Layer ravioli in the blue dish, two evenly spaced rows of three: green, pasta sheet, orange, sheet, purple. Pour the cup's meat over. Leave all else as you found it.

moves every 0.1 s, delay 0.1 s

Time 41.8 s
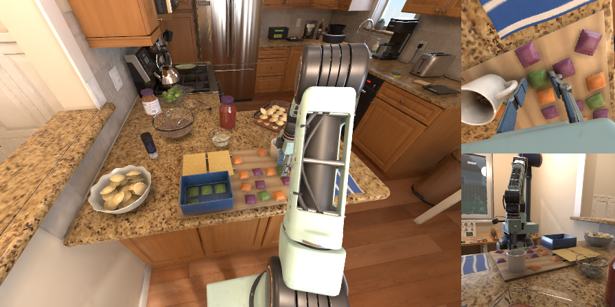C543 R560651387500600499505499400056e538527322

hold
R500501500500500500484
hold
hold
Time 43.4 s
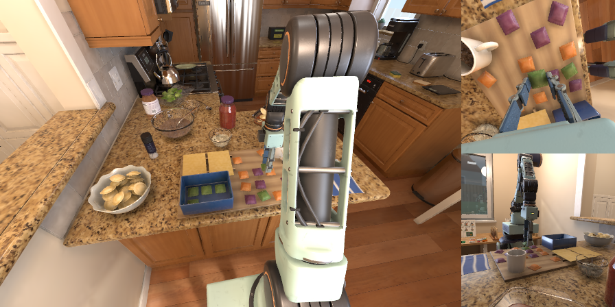C543 R536635377502600494508494401042e527517310

R453488480495498500500
R454489480495499500500
R453489480495499500500
R453489479496498500500
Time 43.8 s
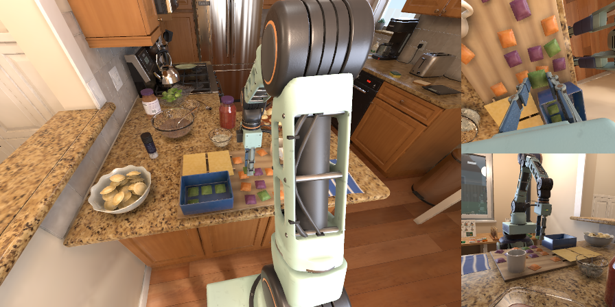C543 R516630368503599487510487401042e520514304

R453490480496498500500
R453493479495498500500
R453494480495498500500
R454495481496499500500
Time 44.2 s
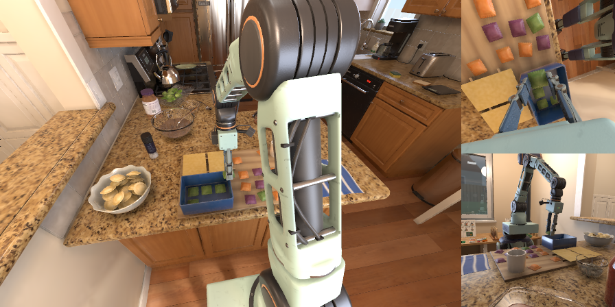C543 R495626359504598481513481403042e514512301

R458496481496499500500
R466501484497499501500
R475507486497499501500
R487511490
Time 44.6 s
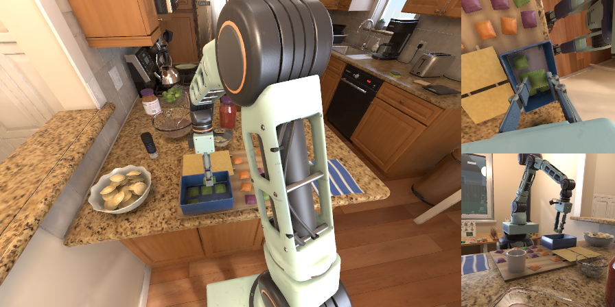C543 R480625352505597477514477404042e509513300

R495511495
R499507498
hold
hold
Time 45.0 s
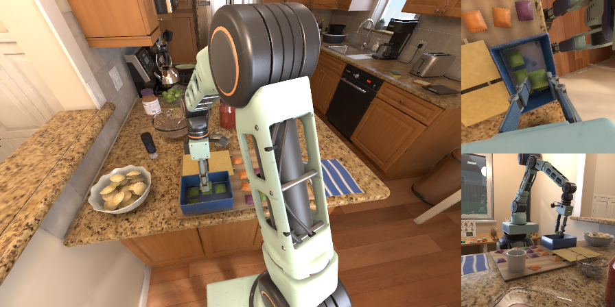C543 R476629349504597476515475404042e507514301

hold
R501510498
R500520495
R500525493e499505508
R500524493
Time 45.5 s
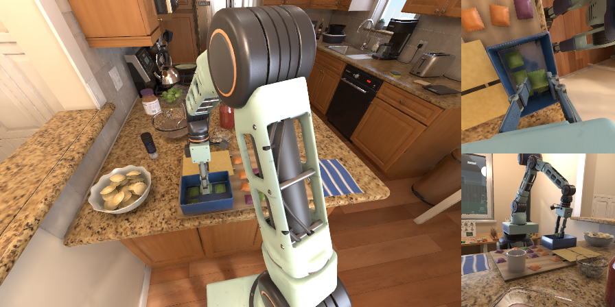C543 R476634348504597476515475404042e506515303

R501522494
R501519495
R501516495
R501512497
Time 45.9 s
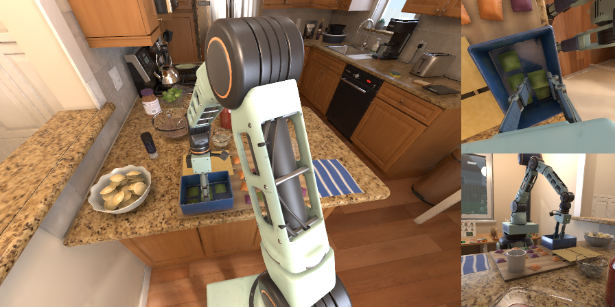C543 R476643346504597476515475404042e505518306

R500509498
R500507498500500500505
hold
hold
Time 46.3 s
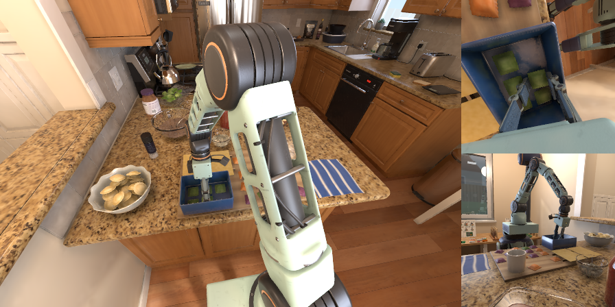C543 R476648344504597476515475404042e504519308

hold
hold
hold
R500489503
R499476506
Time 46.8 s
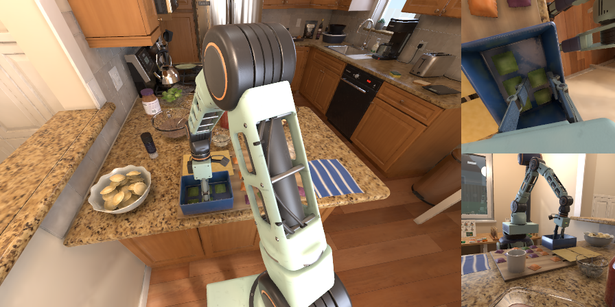C543 R476648344504597476515475404047e504519308

R499463509
R501457511
R514461511502498500500
R530470508504496501500
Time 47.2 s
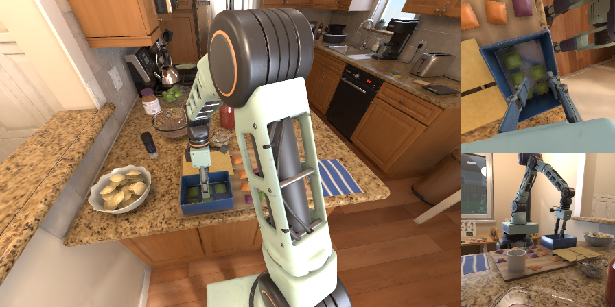C543 R476634348504597476515476404047e507515302

R544486504505495502500
R551498501506494502505
R553505500506493501500
R553506499506493501500
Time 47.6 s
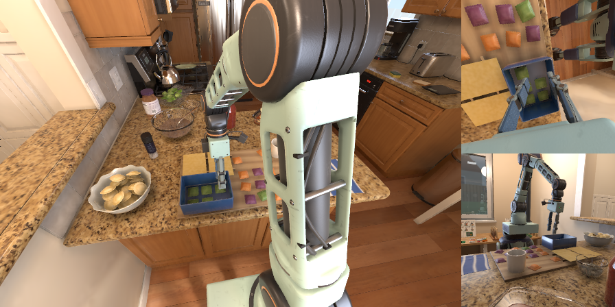C543 R493626350503599484522484404047e516509293

R552510499506494501500
R550514500506494501500
R548519500506494501500
R542521500505495501500
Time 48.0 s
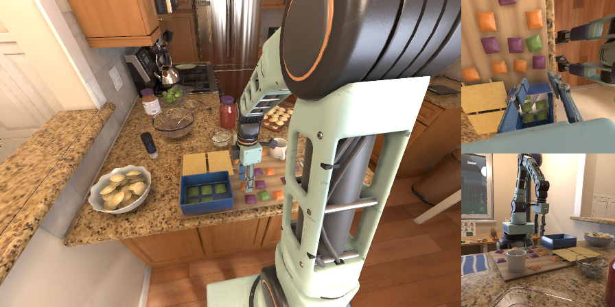C543 R513630350502600492531492405052e523506287

R532522499504496500500
R523522499503497500500
R513518500
R505513500
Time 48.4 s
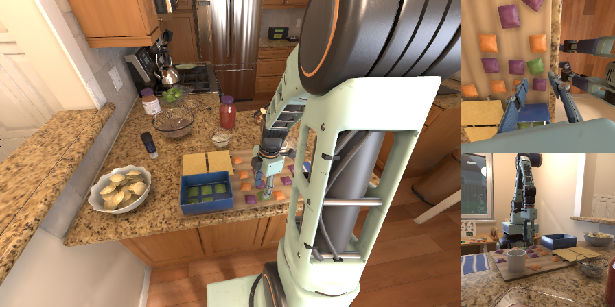C543 R531640349500600499538499408052e526507290

R501507500
R500502500
hold
hold
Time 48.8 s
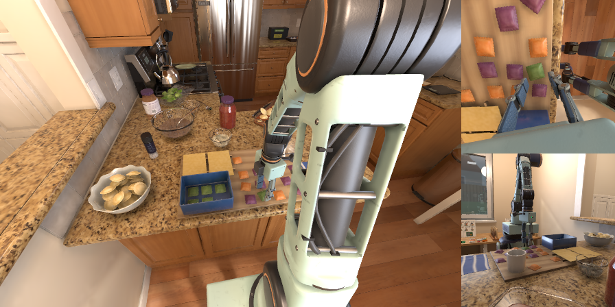C543 R532644349500600500539500408052e526508293

R500501500
R500504500
R500505501
R500505501
R500505501
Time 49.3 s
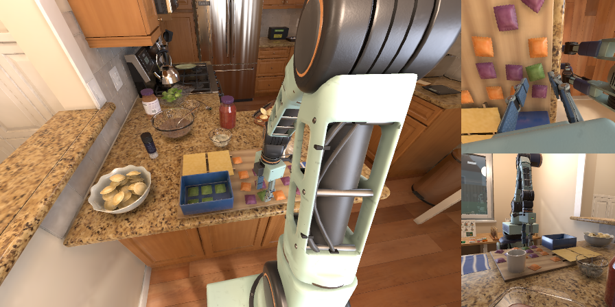C543 R532645350501600500539499408052e526508294

R500506501
R500506501
R500505500
R500505500
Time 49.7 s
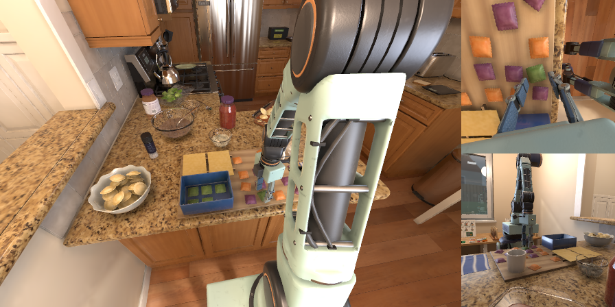C543 R532648350500600500539499408052e526509296

R500505500
R500505500
R500503500
R500502500
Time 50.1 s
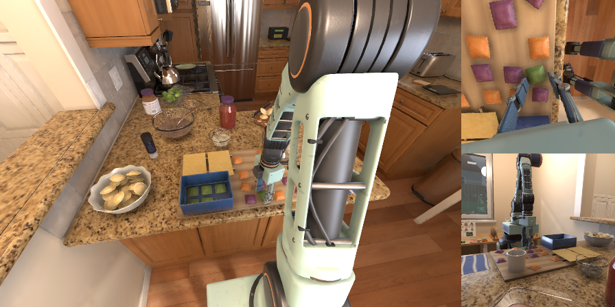C543 R532650350500600500539499408052e526510298

R500502500
R500503500
R500503500
R500502500
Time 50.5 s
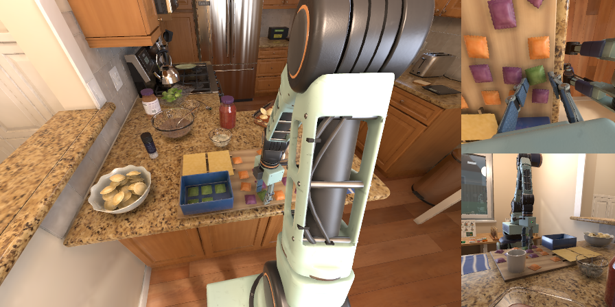C543 R532651350500600500539499408052e526510299

R500502500
R500502500
R500500500
hold
hold
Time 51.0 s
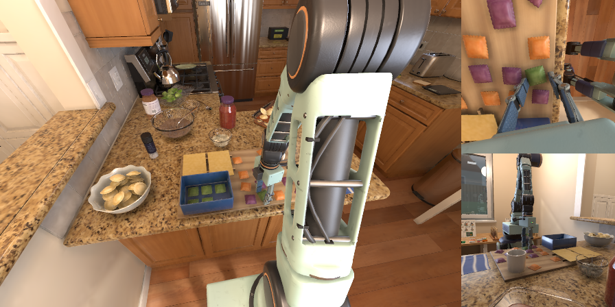C543 R532651350500600500539500408052e526511299

hold
hold
hold
R500500500500500500488
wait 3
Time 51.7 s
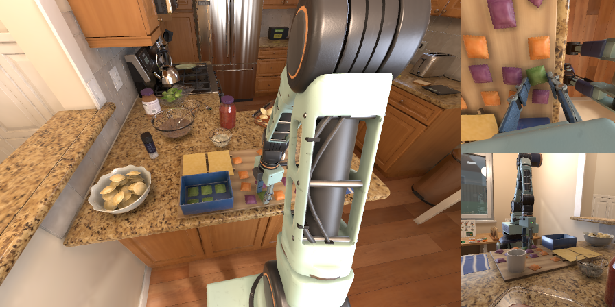C543 R532651350500600500539500408043e526511299

hold
hold
R500489500
R497476501
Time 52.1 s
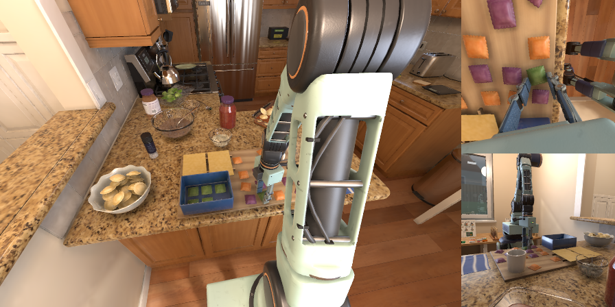C543 R532651350500600500539499408042e526511299

R486467501498502499500
R474465501496504499500
R463467503494505499500
R456471503493506498500
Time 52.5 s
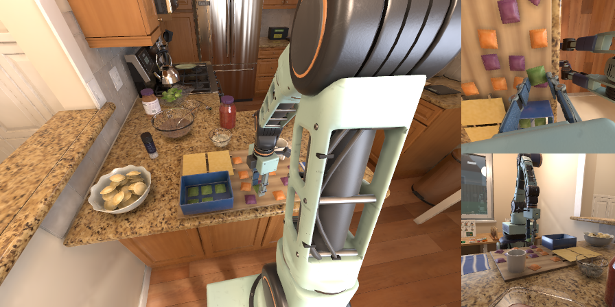C543 R524637350501600496535496406042e524507290

R451477503493507498500
R450482502492507498500
R451486502492508499500
R453491503493507499500
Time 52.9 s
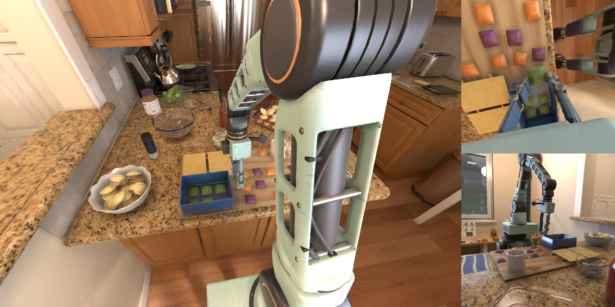C543 R503627352504599485525485404042e519508291

R461499501494506499500
R469505499495505499500
R482510497
R493511497
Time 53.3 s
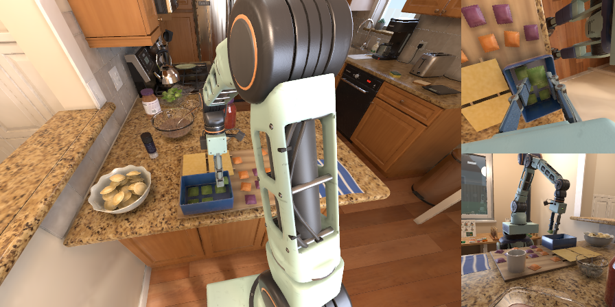C543 R488627352505597477516476404042e512512299

R499507498
hold
hold
hold
R501510498
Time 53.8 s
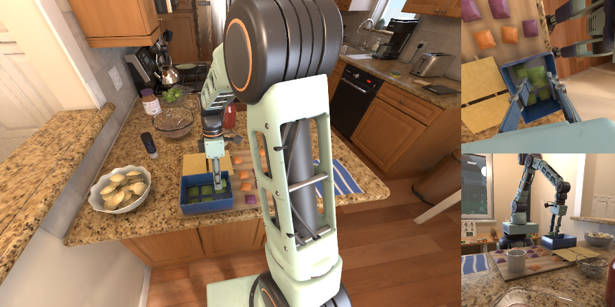C543 R487629351504597477516476404042e510513300

R501520495
R501525494
R501524493
R501522494
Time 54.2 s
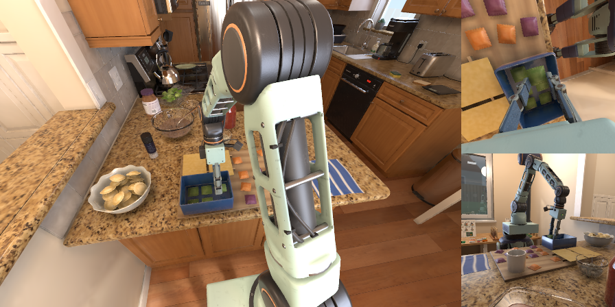C543 R487636349504597477516476404042e509514302

R501520495
R501516496500501500500
R501512497
R500509498500500500500
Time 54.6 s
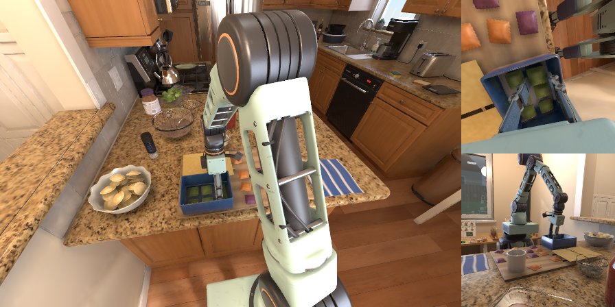C543 R488644347504597476516476404042e508516305

R500507498500500500505
hold
hold
hold
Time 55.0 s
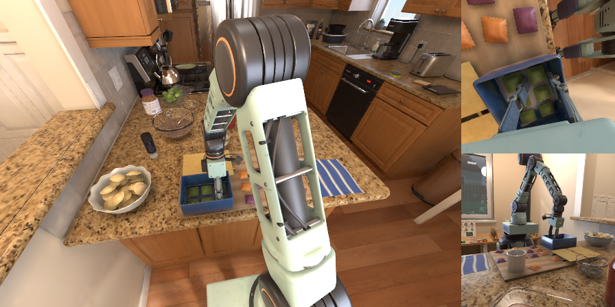C543 R488648346504597476515476404046e507517307

hold
hold
R500489503
R499475507
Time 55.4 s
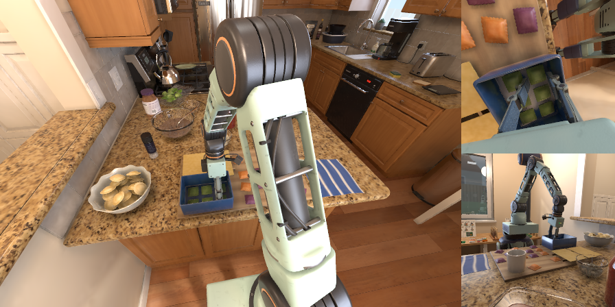C543 R488648346504597477515476404046e507517307

R498461510500499500500
R498454513500498500500
R498461515500493501500
R499472516501487502500
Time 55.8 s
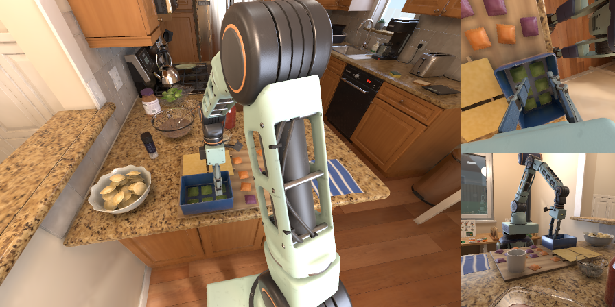C543 R487633350504597477517477404047e510513301

R499486515502483503500
R500497513502482503500
R501502513501481502500
R501503512502481502540
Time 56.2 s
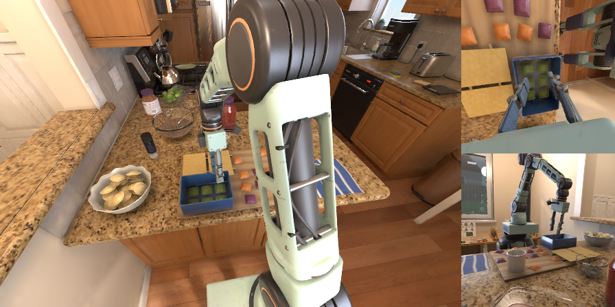C543 R487625357505598480539480410047e511513301

R500502511502482503540
R501501511502482503540
R501502512502481503540
R500502511502481503540
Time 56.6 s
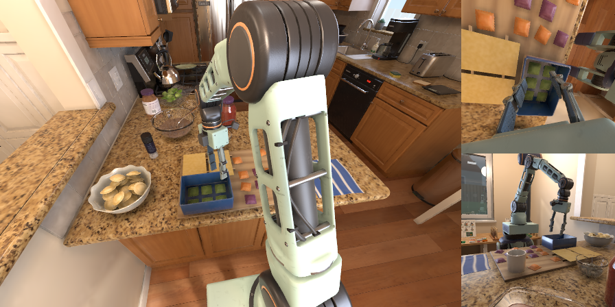C543 R488626362507599484563484424066e511514303

R500501511502481503535
R500501511502481503500
R501502511502482503500
R501502511503482503500
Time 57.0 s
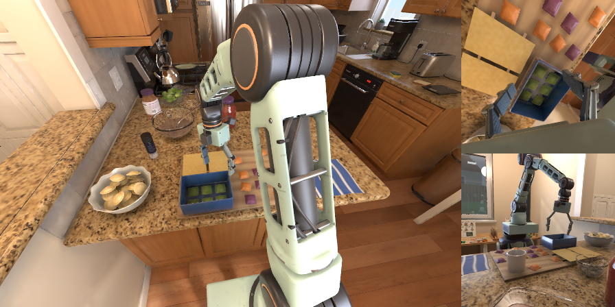C543 R488627367507599489583488446114e512515304

R500502512503481503500
R500501511502482503500
R500501512502482503500
R501502512502481503500
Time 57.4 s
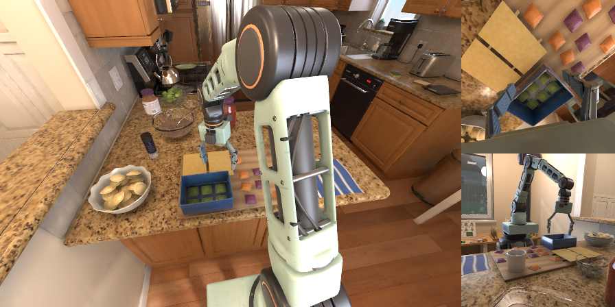C543 R488627372505600494595494470114e514515306

R501502512502481503500
R500502512502482503500
R500503511502483502500
R500508510502484502500
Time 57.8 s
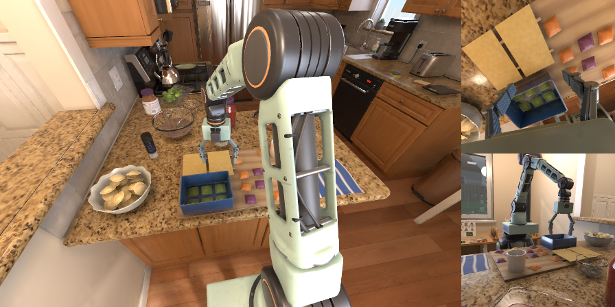C543 R488628377502600497600498498114e516516308

R501520508502488502500
R501530504501494501500e504510515
R500530501e502510514
R500525501e499508511
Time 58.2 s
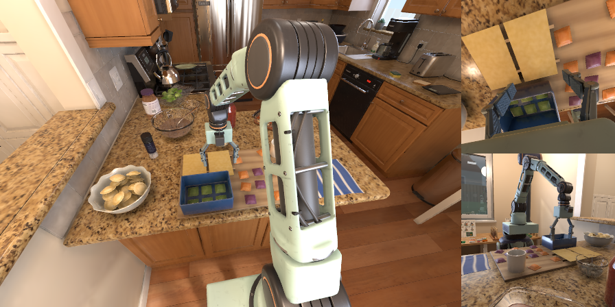C543 R488636380500600500599500516114e518519313

R500518500
R500512499
R500506499
R500501500
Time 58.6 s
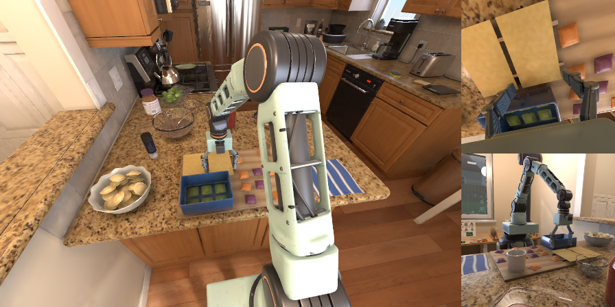C543 R488645380500600500599500516114e517522317

hold
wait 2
R500501500
R501503500
R502505499
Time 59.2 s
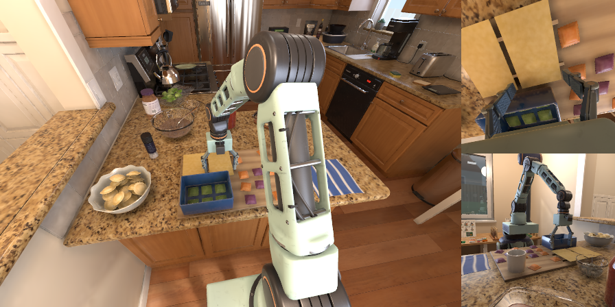C543 R488645380500600500599500516114e517523317

R502506499
R502506499
R502506499
R502505499
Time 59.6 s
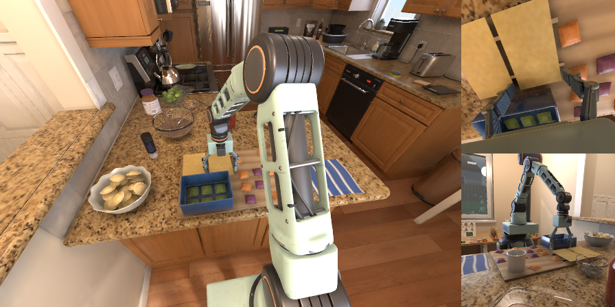C543 R489647380500600500599500516114e517523318

R501505499
R501506499
R501506499
R500506500
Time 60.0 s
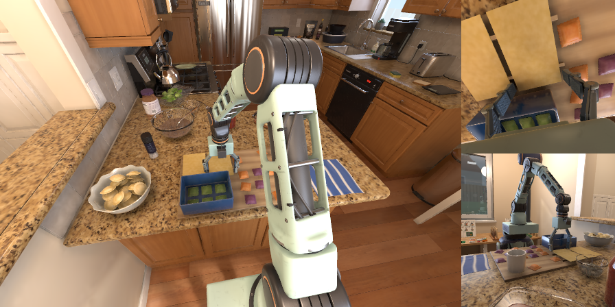C543 R489650380500600500599500516114e517524319

R500505500
R500504500
R500504500
hold
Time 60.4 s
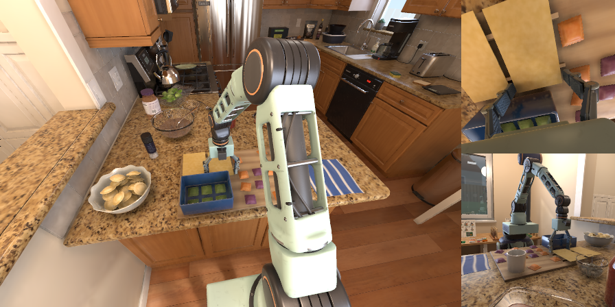C543 R490652380500600500599500516114e517525320

hold
hold
R500500500500500500492
hold
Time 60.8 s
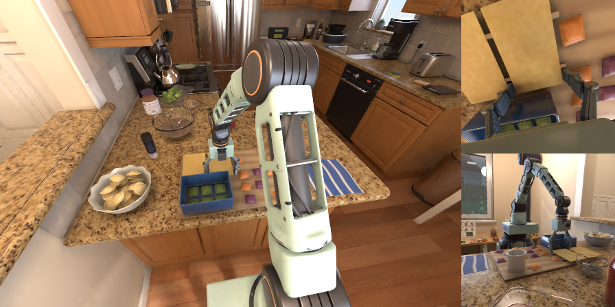C543 R490652379500600500599500516114e517525320

hold
hold
hold
hold
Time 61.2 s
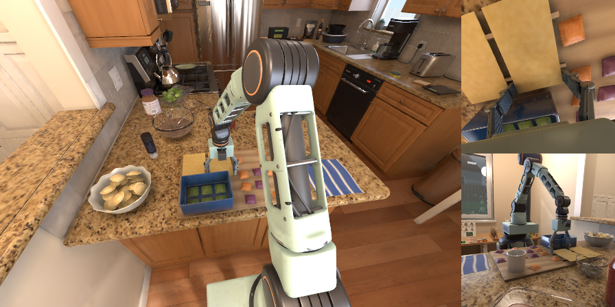C543 R490652379500600500599500516107e517525320

R500496500
R500490500
R500483501
R500478501
R500473500
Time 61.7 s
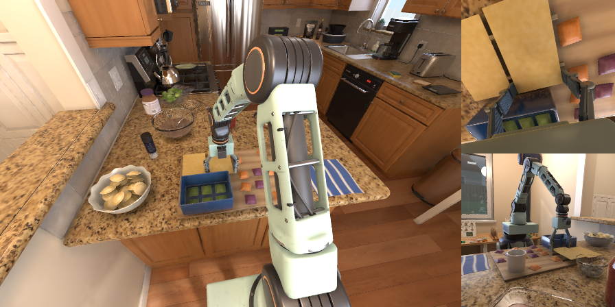C543 R490648379500600500599500516107e517523318

R500469500
R500470500
R500473500
R499479500
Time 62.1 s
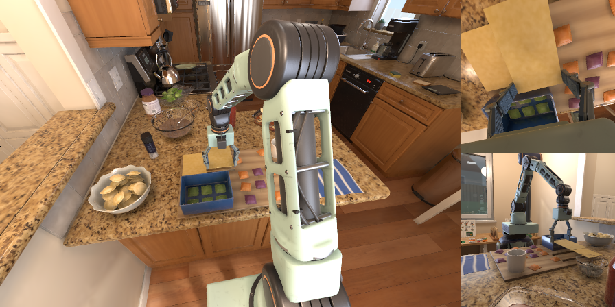C543 R490636379500600500599500516107e519519312

R499485500
R500493501
R500498501
hold
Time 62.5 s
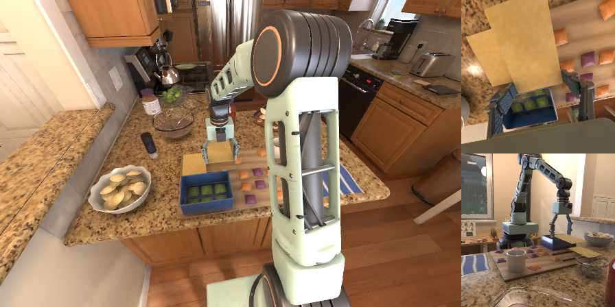C543 R490629380500600500599500516107e519517310

hold
R497499496499504501500
R494497493498509502500
R492496490496513503500
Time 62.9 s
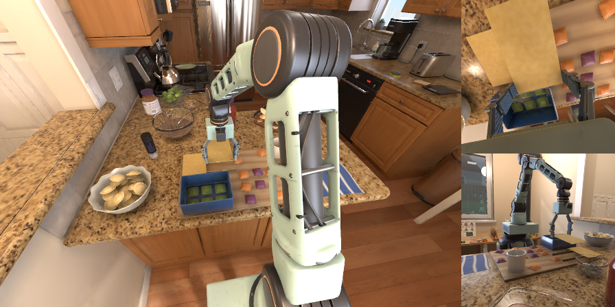C543 R489629379499600499599501514107e519517309

R490495488495515504500
R489494488495517504500
R489494487495518504500
R490494487495518504500
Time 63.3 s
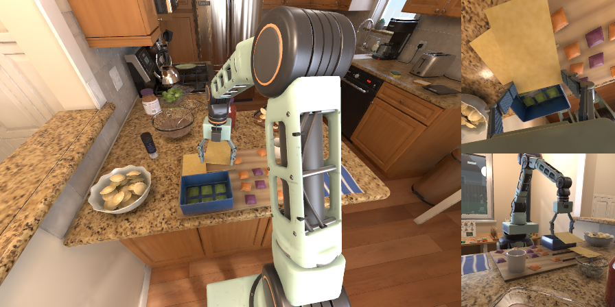C543 R485627374493600493599506491107e519516308

R490495488495518504500
R490495488494518503500
R490495488494517504500
R490495488495517504500
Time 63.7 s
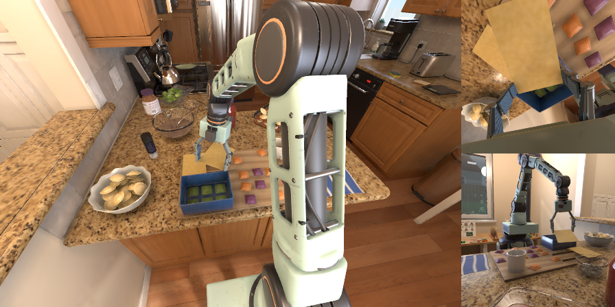C543 R480625369485598489593510464107e519514306

R490495488495517504500
R489494488495517504500
R490495489495517504500
R490495489494518504500
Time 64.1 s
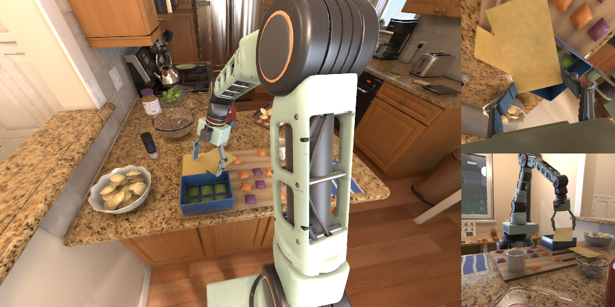C543 R476622363476596487580512441107e520512302

R490495489494517504500
R490495489495517503500
R490494488495518503500
R490494488495518504500
